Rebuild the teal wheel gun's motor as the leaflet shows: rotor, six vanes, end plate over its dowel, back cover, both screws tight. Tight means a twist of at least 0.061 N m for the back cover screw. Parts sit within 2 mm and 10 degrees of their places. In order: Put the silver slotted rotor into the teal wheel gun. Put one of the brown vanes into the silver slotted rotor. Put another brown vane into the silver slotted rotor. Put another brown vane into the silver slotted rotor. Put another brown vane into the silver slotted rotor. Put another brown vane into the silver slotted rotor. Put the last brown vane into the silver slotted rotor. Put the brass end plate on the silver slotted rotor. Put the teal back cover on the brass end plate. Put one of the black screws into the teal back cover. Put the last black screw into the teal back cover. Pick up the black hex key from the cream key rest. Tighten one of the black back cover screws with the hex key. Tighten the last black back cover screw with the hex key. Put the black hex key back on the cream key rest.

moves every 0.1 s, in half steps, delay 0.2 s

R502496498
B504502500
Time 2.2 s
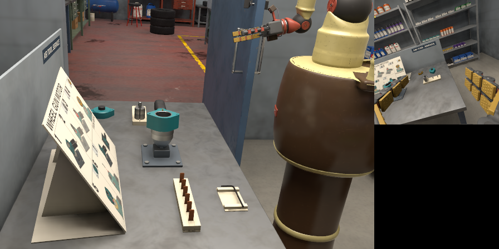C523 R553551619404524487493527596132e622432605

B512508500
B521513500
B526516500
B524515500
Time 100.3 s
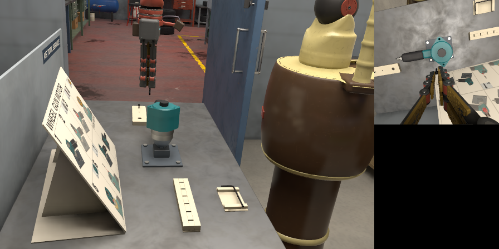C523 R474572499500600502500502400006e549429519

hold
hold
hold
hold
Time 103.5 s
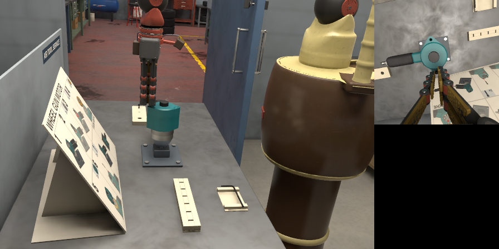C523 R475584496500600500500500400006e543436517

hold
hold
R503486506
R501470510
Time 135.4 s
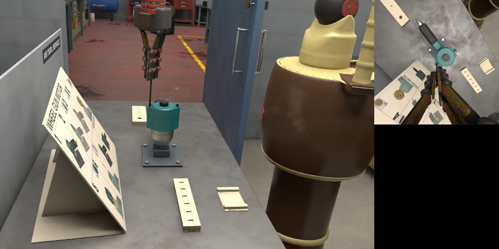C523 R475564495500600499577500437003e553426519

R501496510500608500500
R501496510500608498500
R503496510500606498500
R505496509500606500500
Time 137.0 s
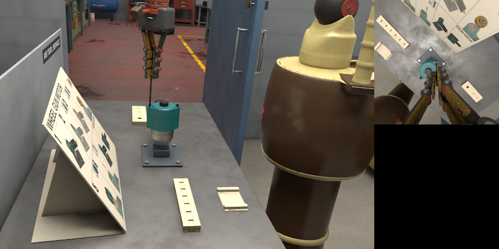C523 R478565497499600499421500562003e555425521

R502484502502494498500
R501484506502440500500
R499492506500402502500
R497498507500386500500
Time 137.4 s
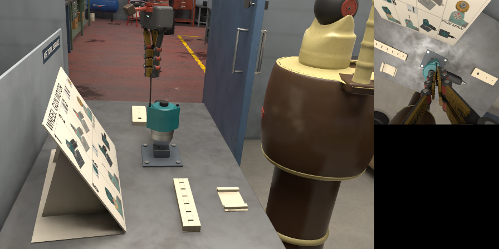C523 R478563497500600500430500571003e556424520

R495498505502384500500
R494496503500384500500
R496496501500384500500
R496496501500384500500
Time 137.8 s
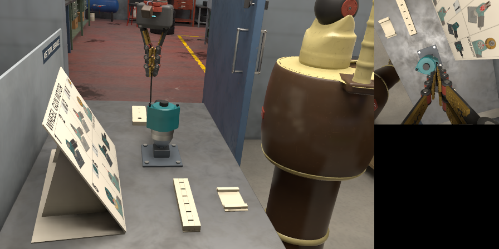C523 R476563498500600500400500493003e555425521

R498496498500384500500
R497498496500384500500
R499498496500384502500
R499496496500384502500
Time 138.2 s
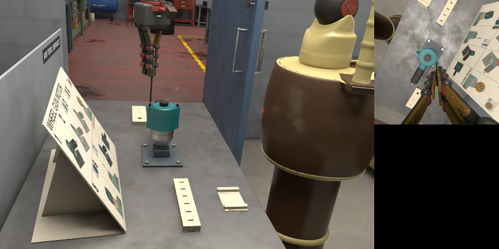C523 R475563497500600500441500419003e554425520

R501496496502384500500
R503496495502384500500
R503496495500384500500
R505496495500384500500
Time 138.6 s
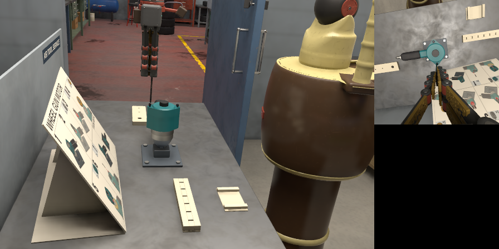C523 R475563496500600500524500403003e554426520

R508498497500384500500
R508498499500384500500
R508496499500384502500
R510496501500382502500
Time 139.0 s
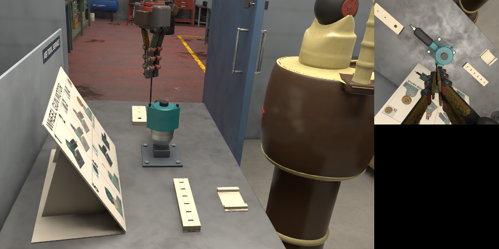C523 R475563495500600500585500447003e554426519

R510496503502382500500
R510496503502384500500
R508498503500384500500
R509498507500384500500
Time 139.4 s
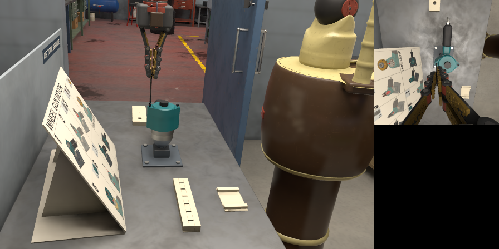C523 R477563495500600500595500531003e555425519

R507496507500392500500
R505496505500432500500
R505496503500476500500
hold
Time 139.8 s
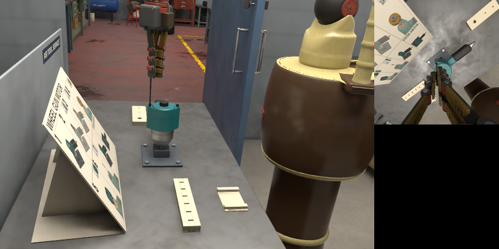C523 R478563495500600500543500590003e556425520

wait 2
R502498502500498502500
R502500502
R504500501
R504500501
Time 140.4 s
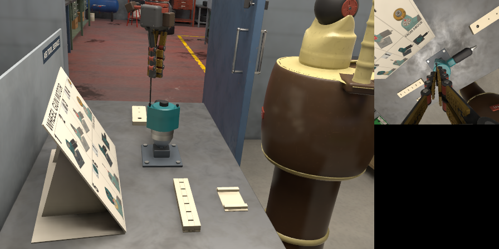C523 R478564495500600500538500592003e556425519

R503500504
R503500504
hold
hold
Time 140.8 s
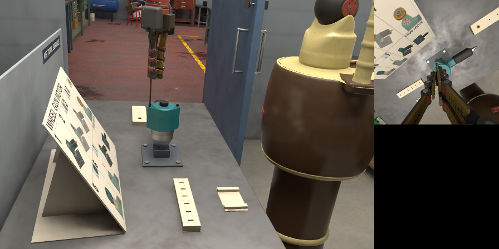C523 R478564495500600500538500592003e555425520

hold
R500496500500550500500
R500496498500600500500
R497496496500618500500
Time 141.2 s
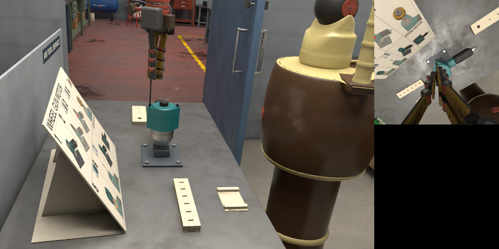C523 R478565495500600500542500591003e555425520

R496496499500618500500
R496496501500618500500
R494496501500620502500
R494496503500620502500
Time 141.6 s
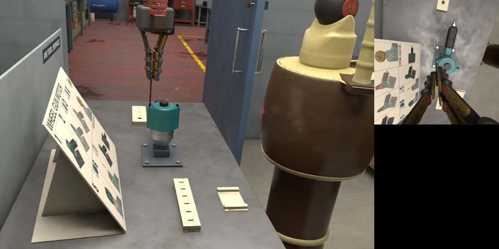C523 R477565494500600500599500514003e554426519

R495496505500618500500
R497496506498618500500
R497496508500618502500
R499496508500618502500
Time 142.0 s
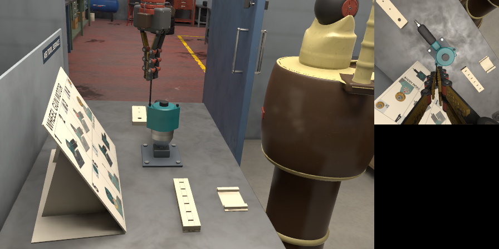C523 R475565494500600500580500440003e553427519

R499496508500618500500
R501496510498618500500
R503496510498620502500
R505496509498620502500
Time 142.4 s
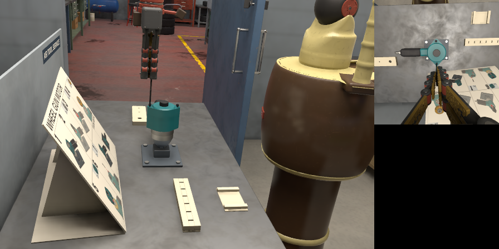C523 R474565496501600500493500400003e553427519

R505496509500618500500
R507496507500618500500
R509496507500618502500
R509496507500618502500
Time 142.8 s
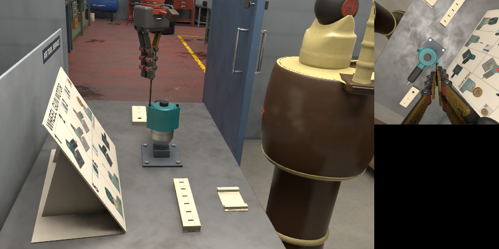C523 R475565497501600500418501443003e553426520

R511496505500618500500
R510496503500620500500
R510496501500620500500
R510496499500618500500
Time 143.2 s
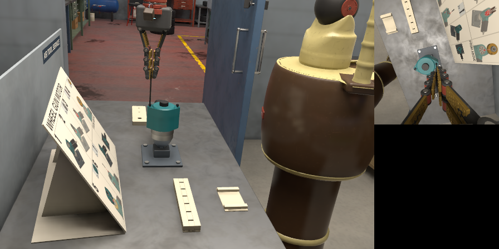C523 R477565498500600500404500528003e555426521

R508496499500608500500
R506490499
R503486504500498500500
R501486506502440500500
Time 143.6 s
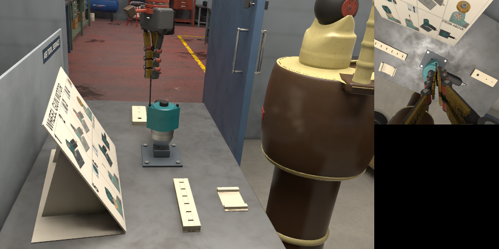C523 R478564497500600500445500583003e556425520

R499492506502402500500
R497496505500386500500
R494498503500384500500
R494498501500384500500
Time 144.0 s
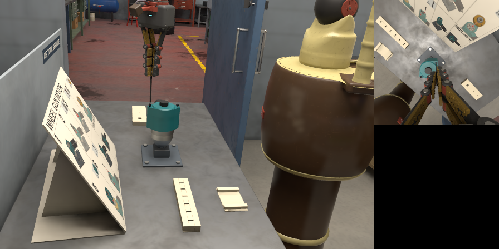C523 R477563498500600500407500535003e556425521

R494496501500384500500
R496496499500384500500
R498496498500384500500
R499496496502384500500
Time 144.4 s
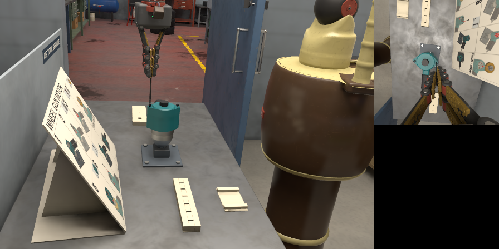C523 R475563498500600500413500451003e554426521

R499496496502384502500
R501498496500384500500
R503498495500384500500
R503496495500384500500
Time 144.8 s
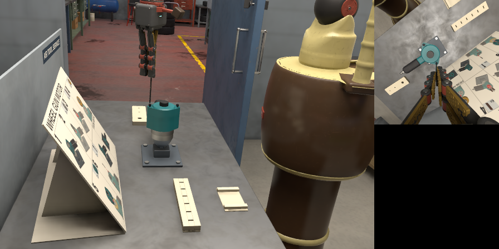C523 R474563496500600500481500402003e554426520

R505496495500384500500
R505496495500384500500
R508498497500384500500
R510498499502384502500
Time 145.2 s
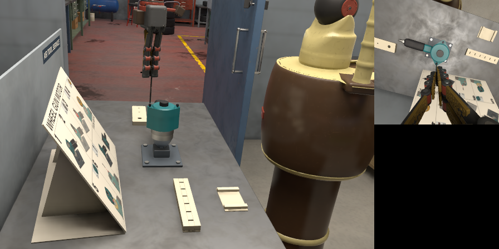C523 R475563495500600500554500416003e554426519

R510496501500384502500
R510496501500384500500
R510496503500384500500
R509496505502384500500
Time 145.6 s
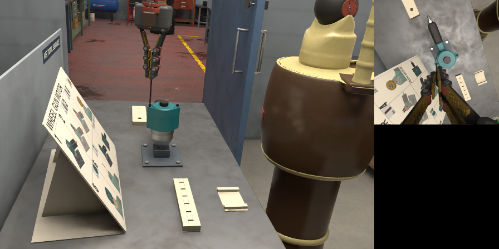C523 R476563494500600500600500499003e555426519

R509496505500384502500
R507496507500382500500
R507496507500390500500
R505496505500432500500
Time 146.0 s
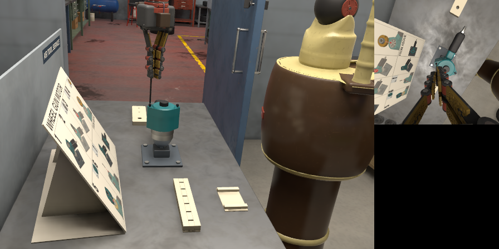C523 R478563495500600500565500576003e556425520

hold
R503498504500496500500
hold
R502496502
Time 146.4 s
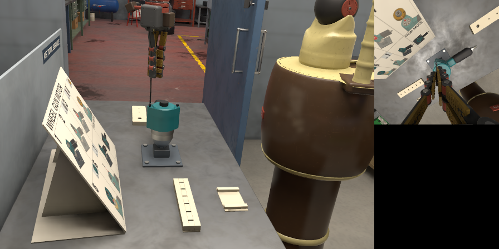C523 R478563495500600500539500592003e556425520

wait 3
R502498502
R502500502
R504502501
R504500501500500502500
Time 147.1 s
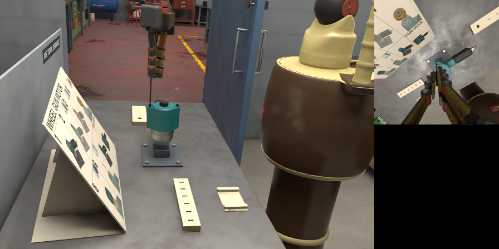C523 R478564495500600500539500592003e556425520

R502500502
hold
hold
hold
